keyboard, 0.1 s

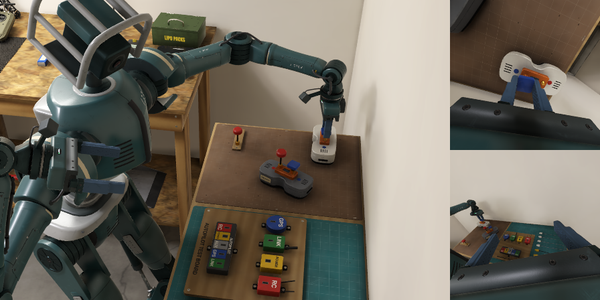R -200 701 849, 94 29 19, 22 -8 -97, 110. L 326 1067 1489, 0 100 0, 3 0 100, 29. Base. Camera 1162, 1 61 79, 100 -1 0

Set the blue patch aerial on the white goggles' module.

L> e1 x6
